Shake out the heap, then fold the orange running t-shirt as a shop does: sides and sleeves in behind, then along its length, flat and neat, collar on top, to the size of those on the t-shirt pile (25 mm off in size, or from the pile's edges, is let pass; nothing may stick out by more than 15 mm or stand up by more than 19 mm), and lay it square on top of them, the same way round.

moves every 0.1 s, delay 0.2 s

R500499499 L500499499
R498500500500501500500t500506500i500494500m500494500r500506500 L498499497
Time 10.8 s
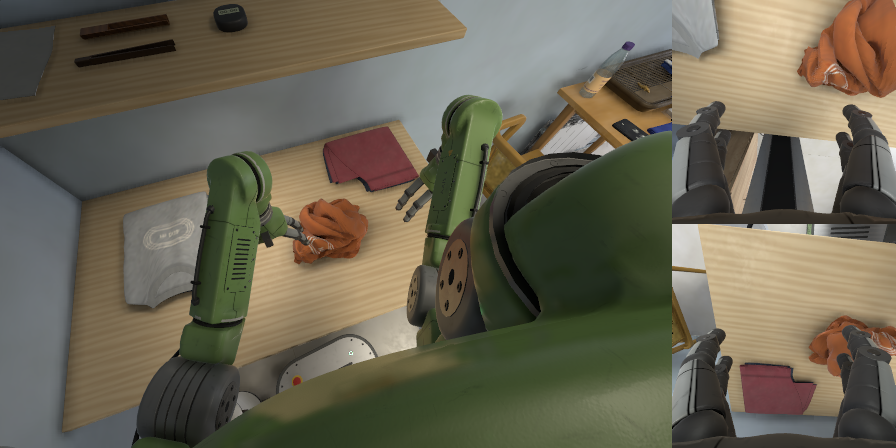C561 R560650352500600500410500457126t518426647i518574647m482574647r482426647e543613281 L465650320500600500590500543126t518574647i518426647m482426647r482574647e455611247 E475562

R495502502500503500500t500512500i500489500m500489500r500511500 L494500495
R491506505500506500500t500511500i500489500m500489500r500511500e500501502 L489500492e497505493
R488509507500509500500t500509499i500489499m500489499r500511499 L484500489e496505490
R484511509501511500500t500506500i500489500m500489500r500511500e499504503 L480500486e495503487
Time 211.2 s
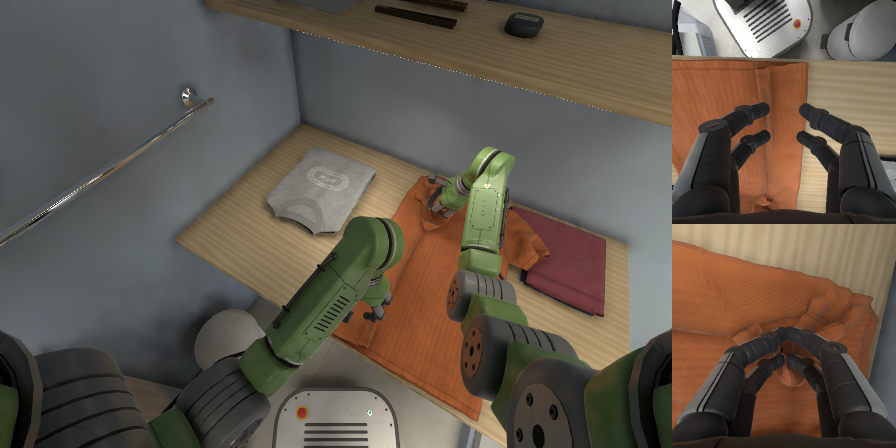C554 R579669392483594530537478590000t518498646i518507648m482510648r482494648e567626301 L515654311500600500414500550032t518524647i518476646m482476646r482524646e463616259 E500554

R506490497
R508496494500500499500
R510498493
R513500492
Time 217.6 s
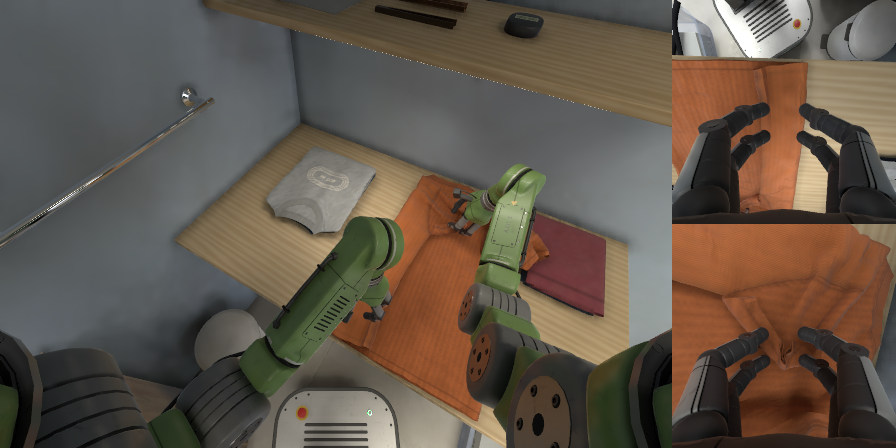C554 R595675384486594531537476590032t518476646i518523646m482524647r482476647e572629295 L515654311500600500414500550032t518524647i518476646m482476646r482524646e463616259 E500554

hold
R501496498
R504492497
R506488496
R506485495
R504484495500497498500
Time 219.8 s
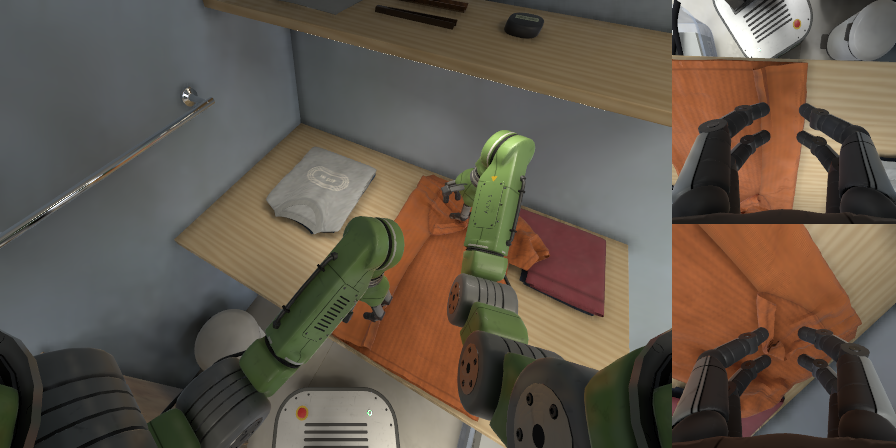C554 R586657382498597525475476594032t518476646i518523646m482524647r482476647e566626299 L516654311500600500414500550032t518524647i518476646m482476646r482524646e463616259 E500554

hold
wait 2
R499500500499502500500t500494500i500507500m500506500r500494500
R499502502499504500500t500489500i500512500m500512500r500489500
R498504505498506500500t500488500i500513500m500513500r500488500
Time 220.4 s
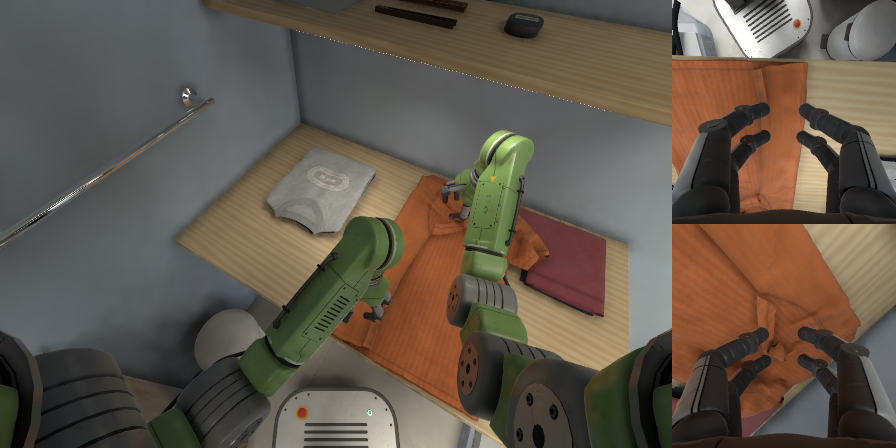C554 R586657382498597524476476594034t518475646i518525646m482525647r482475647e566626299 L515654311500600500414500550032t518524647i518476646m482476646r482524646e463616259 E500554

R498505506498507501500
R498505508498509501500
R497507508497511501500r500498500
R497506509497511501500
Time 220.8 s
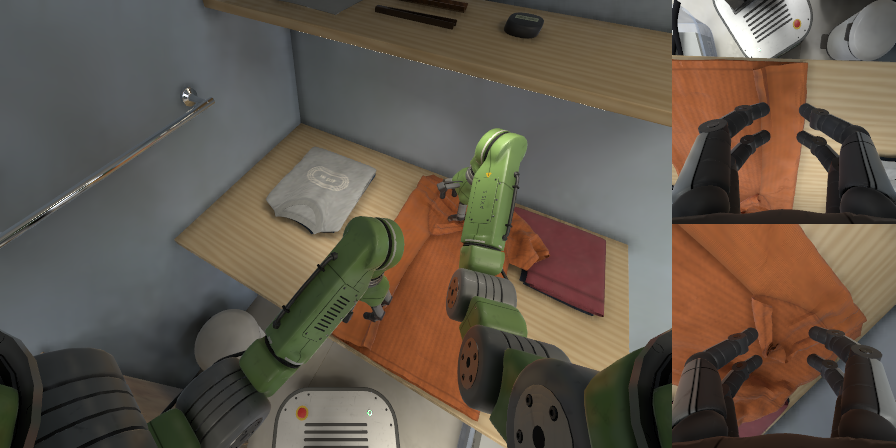C554 R586660385500598521486479597058t518463646i518537646m482537647r482464647e566624302 L515654311500600500414500550032t518524647i518476646m482476646r482524646e463616259 E500554

R497507509498511501500
R497507509498512501500
R497507509497512501500
R498507509497511501500
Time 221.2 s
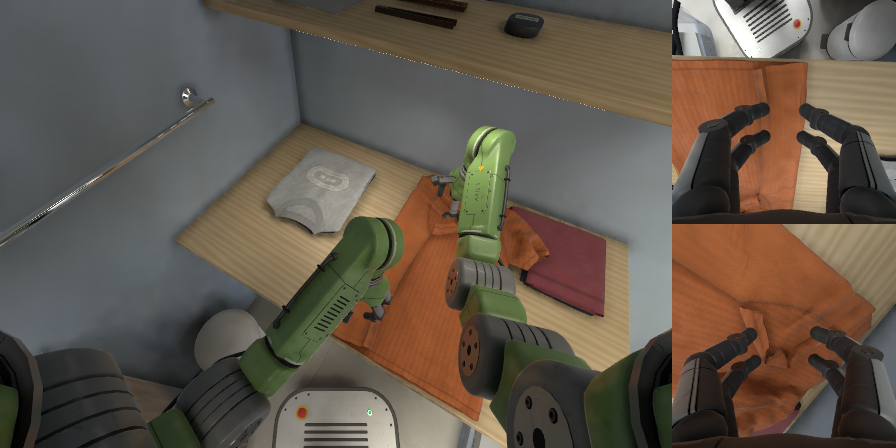C554 R585663389501599517503483599058t518463646i518537646m482537646r482463647e566621306 L515654311500600500414500550032t518524647i518476646m482476646r482524646e463616259 E500554

R498507509498511501500
R498507508498510501500
R498505507498509500500
R498503505499506500500
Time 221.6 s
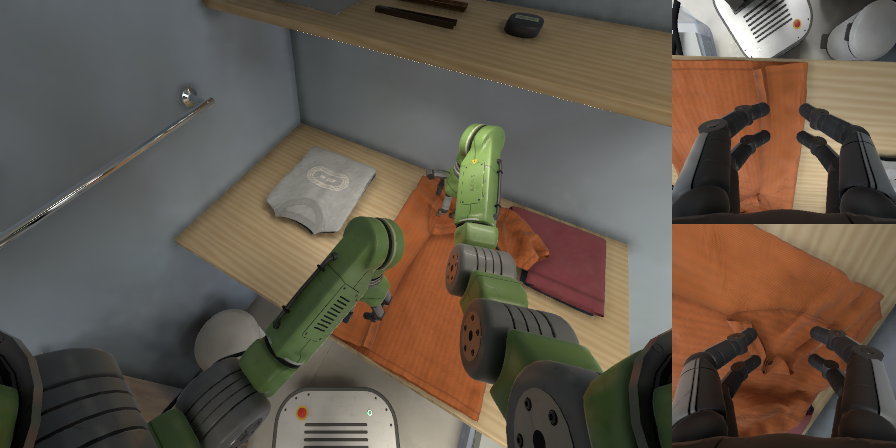C554 R584667393502599512520488597058t518463646i518537646m482537646r482463647e566616311 L515654311500600500414500550032t518524647i518476646m482476646r482524646e463616259 E500554

R498502503499504500500
hold
R499499499500501500500
hold
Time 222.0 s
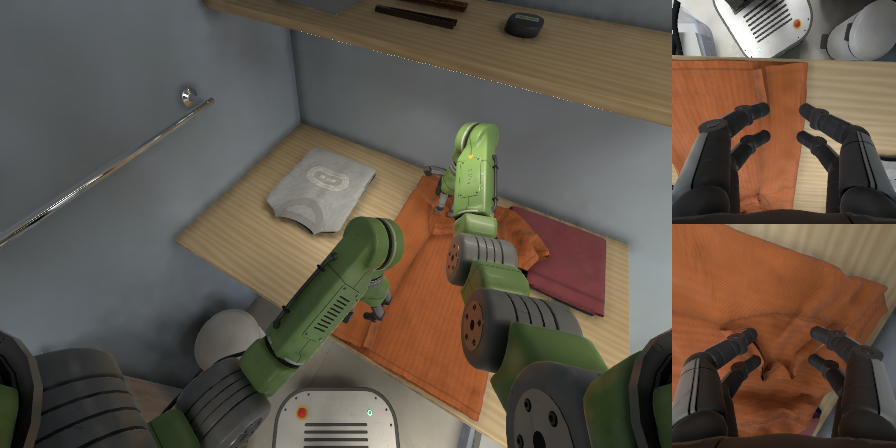C554 R584668395502600509526490596058t518463646i518537646m482537646r482463647e566613314 L515654311500600500414500550032t518524647i518476646m482476646r482524646e463616259 E500554

hold
R499500499t500503500i500497500m500497500r500503500
R499502499t500508500i500492500m500492500r500508500
R499504499t500505500i500496500m500495500r500504500
R499504499t500510498i500486498m500485497r500515497
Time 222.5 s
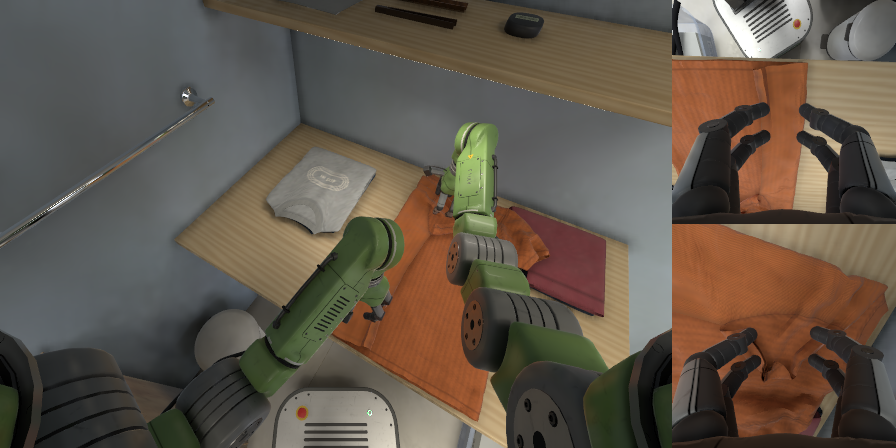C554 R584669395502600510527490596056t518464647i518536646m482536647r482464647e566614314 L515654311500600500414500550032t518524647i518476646m482476646r482524646e463616259 E500554

R499505499t500502500i500499500m500498500r500502500
R499507499t500504500i500496500m500496500r500505500
R499508499t500506499i500490498m500491498r500509498
R499507499t500521493i500470489m500471489r500529489
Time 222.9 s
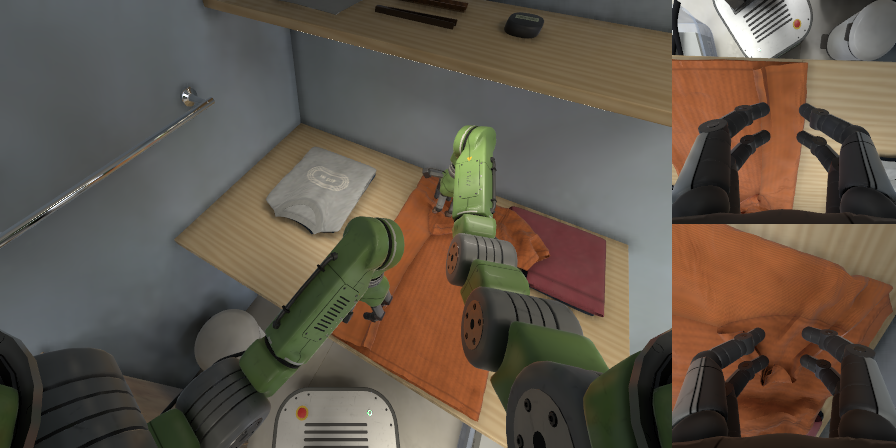C554 R584671395502599510526490596039t518472646i518528646m482527646r482474646e566614314 L515654311500600500414500550032t518524647i518476646m482476646r482524646e463616259 E500554

R499506499t500500501i500500501m500500501r500501500
R499505499r500491503
R499504498t500489504
R499502498i500507502
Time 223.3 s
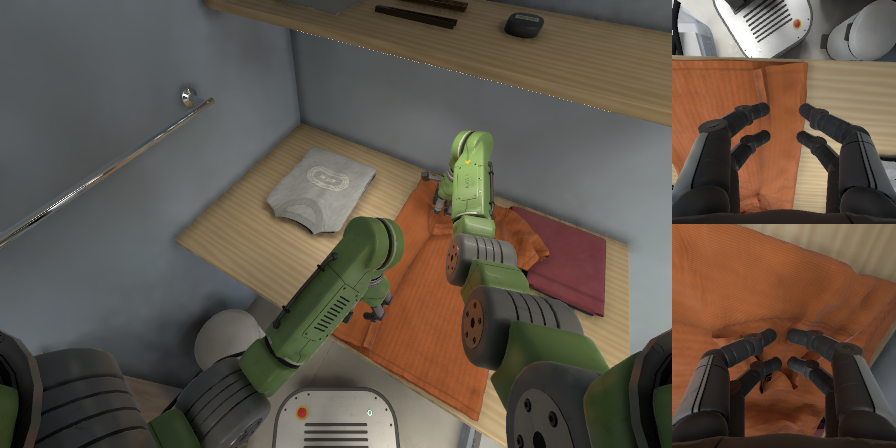C554 R584675395502600510527490596016t518482644i518514643m482514643r482487643e566614314 L515654311500600500414500550032t518524647i518476646m482476646r482524646e463616259 E500554

hold
R499499499
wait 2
R499501499
R500503498
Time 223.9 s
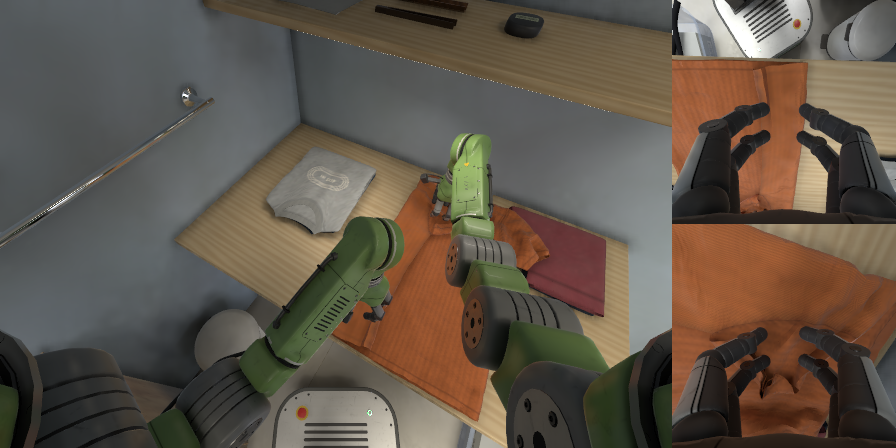C554 R584676395502599510527490596035t518474647i518525647m482525647r482475646e565614314 L515654311500600500414500550032t518524647i518476646m482476646r482524646e463616259 E500554

R500506498
R501507497
R501507497
R502505496
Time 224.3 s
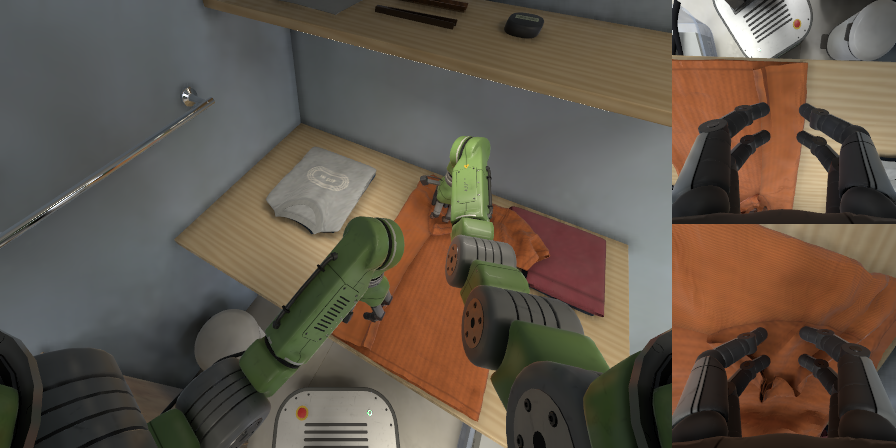C554 R584678395502600510526490596035t518474647i518525647m482525647r482475646e566615313 L515654311500600500414500550032t518524647i518476646m482476646r482524646e463616259 E500554

R502502495
R503500495
R503499495
R504499494
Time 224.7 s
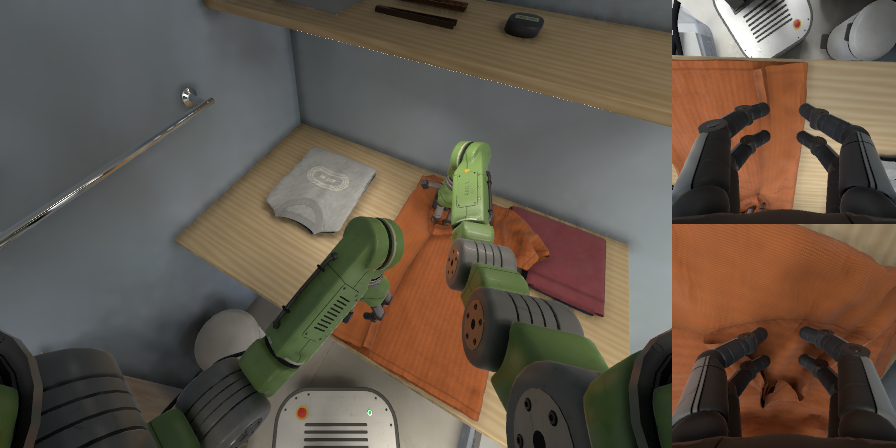C554 R585680394502599510526490596035t518474647i518525647m482525647r482475646e566616312 L515654311500600500414500550032t518524647i518476646m482476646r482524646e463616259 E500554

R504498493
R505498493
R505499492
R505499492
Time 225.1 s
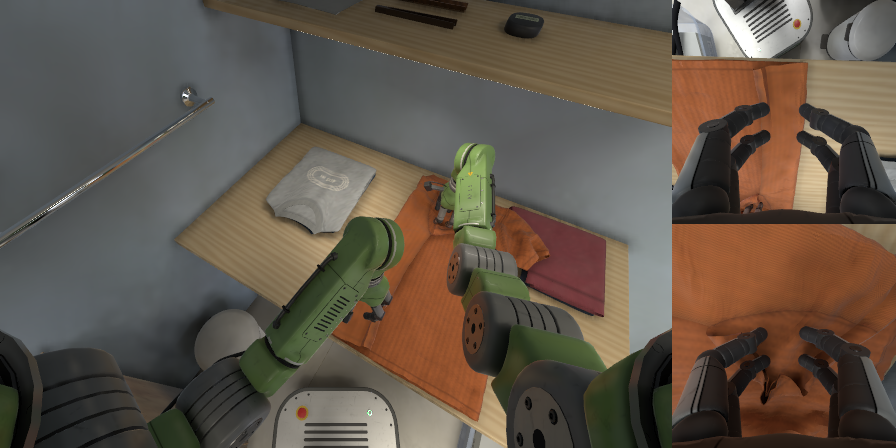C554 R587680391502599510527490596035t518474647i518525647m482525647r482475646e567618310 L515654311500600500414500550032t518524647i518476646m482476646r482524646e463616259 E500554

R506499491
R507499491
R508499490
R508498490
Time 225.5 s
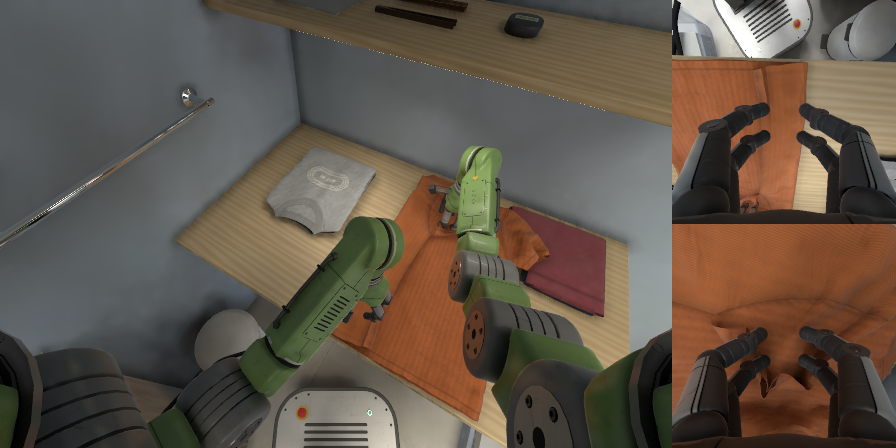C554 R590680388502599510527490596035t518474647i518525647m482525647r482475646e568621307 L515654311500600500414500550032t518524647i518476646m482476646r482524646e463616259 E500554

R508499488
R508499488
R508499489
R507499491
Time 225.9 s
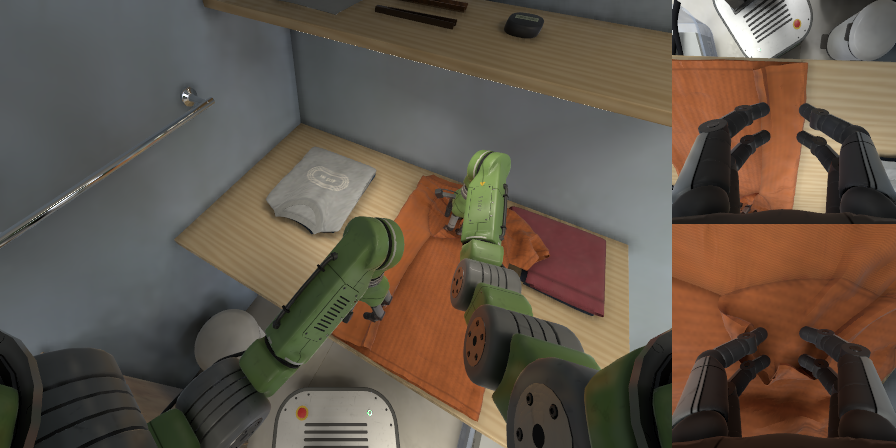C554 R594680384502599510526490596035t518474647i518525647m482525647r482475646e569623304 L515654311500600500414500550032t518524647i518476646m482476646r482524646e463616259 E500554

R506499492
R504499494
hold
hold
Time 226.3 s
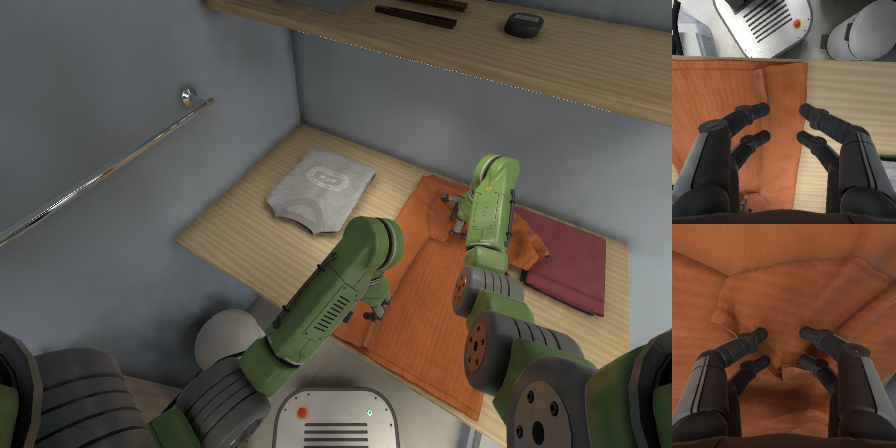C554 R597680381502599510527490596035t518474647i518525647m482525647r482475646e570625302 L515654311500600500414500550032t518524647i518476646m482476646r482524646e463616259 E500554

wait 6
R500499498
R502499497
R505499496
R508499495
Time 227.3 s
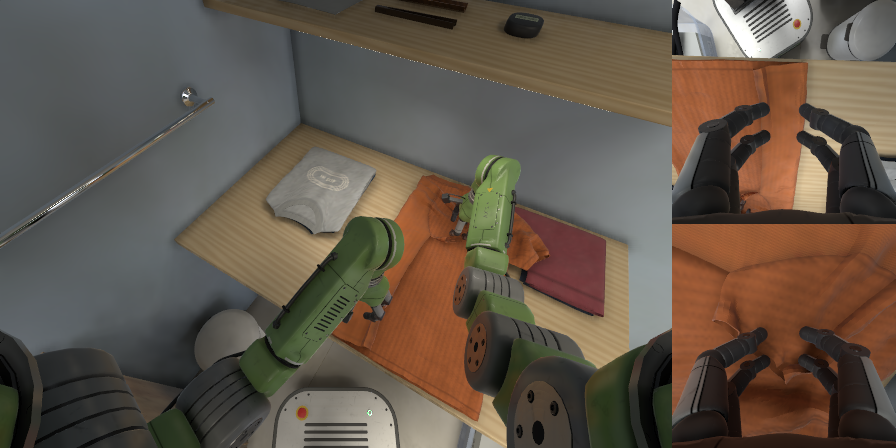C554 R597680380502599510527490596035t518474647i518525647m482525647r482475646e570625302 L515654311500600500414500550032t518524647i518476646m482476646r482524646e463616259 E500554

R510499494
R511499494
R511499494
R511498493
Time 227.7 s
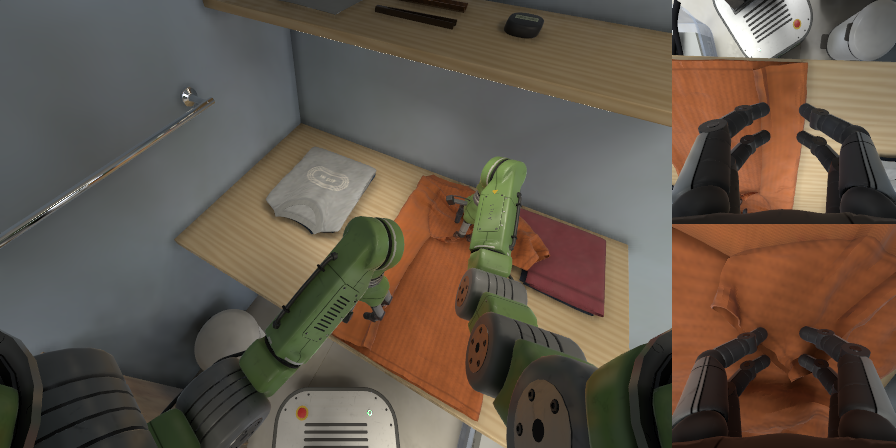C554 R601680379502599510527490596035t518474647i518525647m482525647r482475646e572625301 L515654311500600500414500550032t518524647i518476646m482476646r482524646e463616259 E500554

R512498493
R512498493
R511498494
R511497494
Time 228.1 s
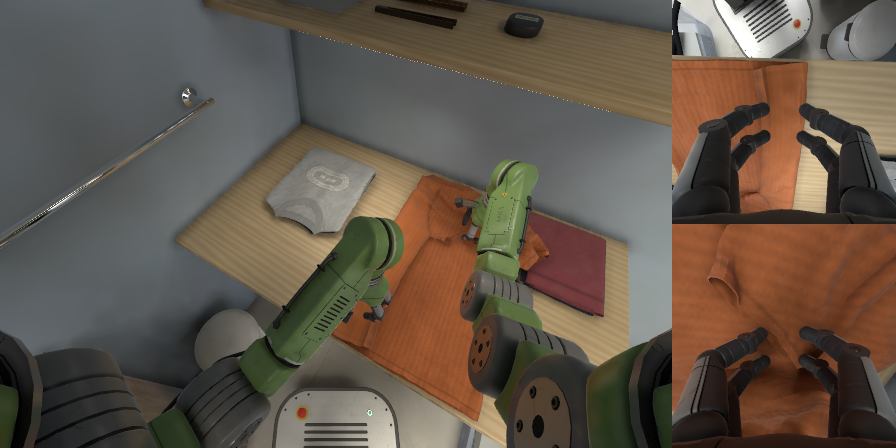C554 R606680376502599510526490596035t518474647i518525647m482525647r482475646e574625300 L515654311500600500414500550032t518524647i518476646m482476646r482524646e463616259 E500554

R510496494
R508494494
R507490494
R506487494
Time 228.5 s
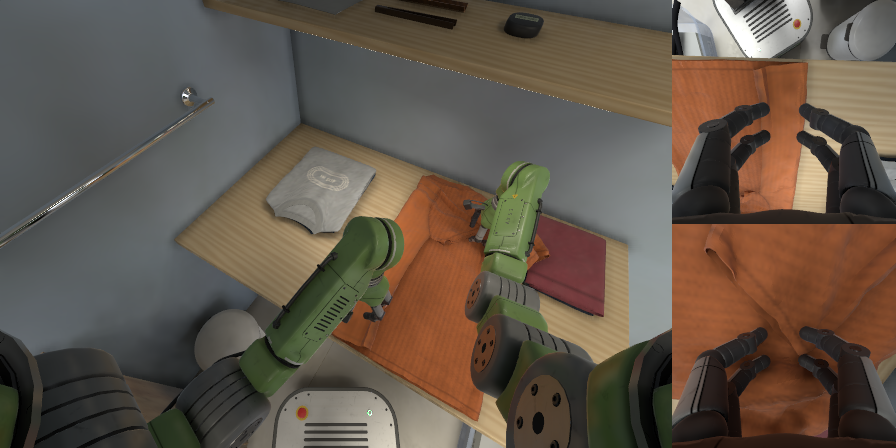C554 R611679374502599510526490596035t518474647i518525647m482525647r482475646e576625299 L515654311500600500414500550032t518524647i518476646m482476646r482524646e463616259 E500554

R503486495
R500487495500499500500
R499487496501498500500
R498487496501498500500
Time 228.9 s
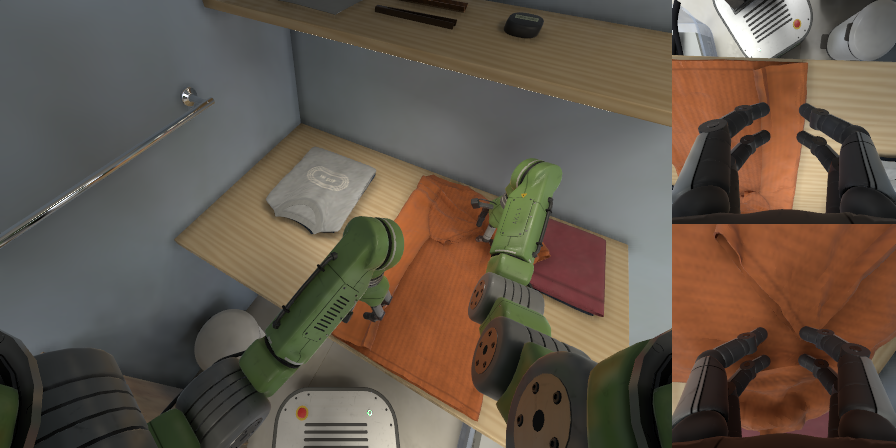C554 R613674372502599510526490596035t518474647i518525647m482525647r482475646e577625298 L515654311500600500414500550032t518524647i518476646m482476646r482524646e463616259 E500554

R497486496501498499500
R497486496
R497487496500498500500
R497486496500498500500
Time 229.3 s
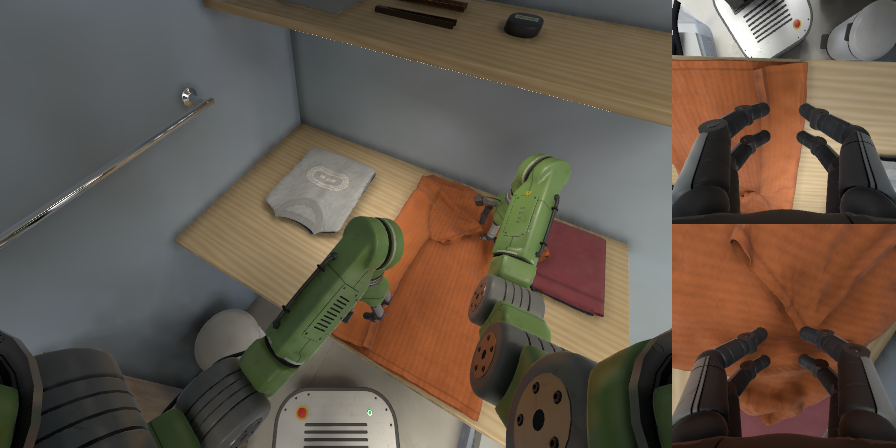C554 R613669371503599512523488596035t518474647i518525647m482525647r482475646e576625297 L515654311500600500414500550032t518524647i518476646m482476646r482524646e463616259 E500554

R496487496501498500500
R495486496501498500500
R495487496500498499500
R495489497500498499500
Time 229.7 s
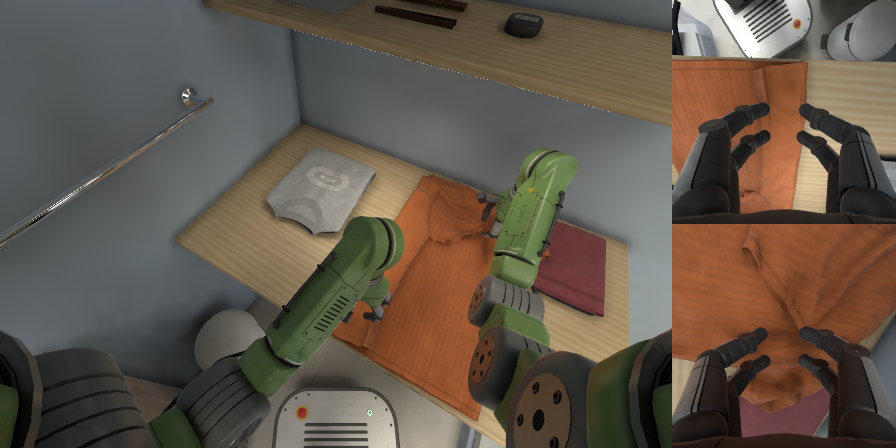C554 R612664369502599513521487597035t518474647i518525647m482525647r482475646e576625296 L515654311500600500414500550032t518524647i518476646m482476646r482524646e463616259 E500554

R496491497
R497493498500499500500
hold
R498498499
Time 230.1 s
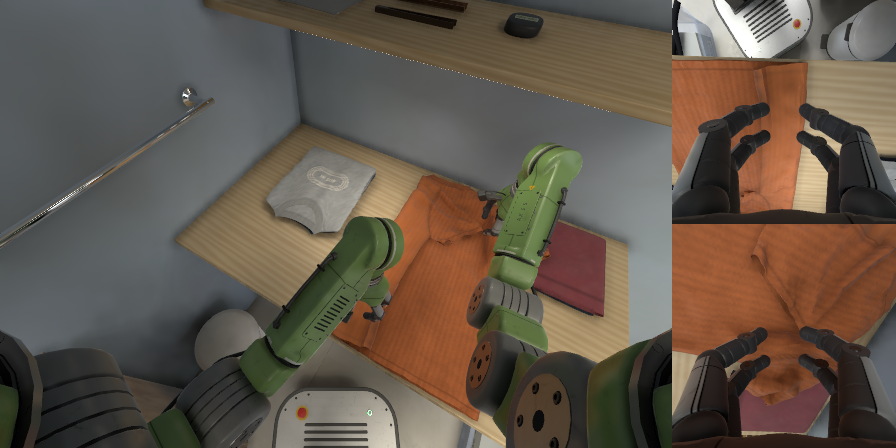C554 R610660368503599513518487597035t518474647i518525647m482525647r482475646e575625296 L515654311500600500414500550032t518524647i518476646m482476646r482524646e463616259 E500554

hold
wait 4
R496499496500497500500i500501500m500501500r500499500 L497499500500498500500
R492499492500494500500 L493499501500496500500
R486499488500490499500 L489499503500494500500
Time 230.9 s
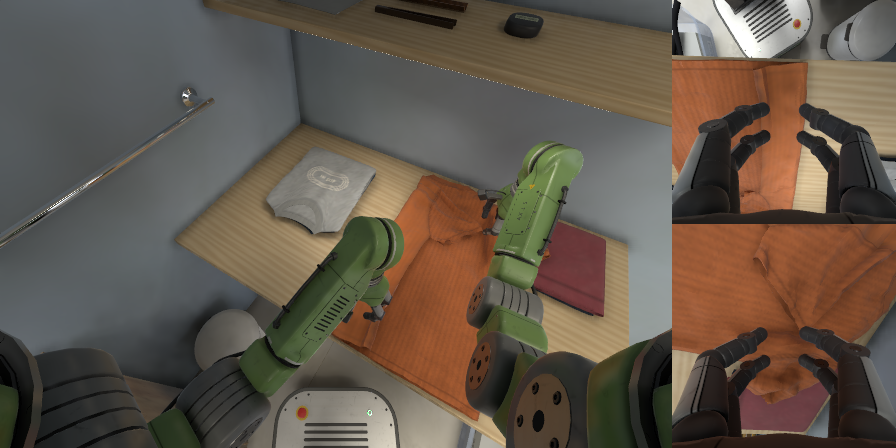C554 R610659368503599513518487598035t518474647i518525647m482525647r482475646e575625296 L515654311500600500413500550032t518524647i518476646m482476646r482524646e463616259 E500554

R482499484500486499500 L486499504500492500500
R479499481499483499500 L484498505500490500500
R477499479499481499500e489511484 L482498505501488500500
R475499478499481499500e487510484 L480498505500488500500
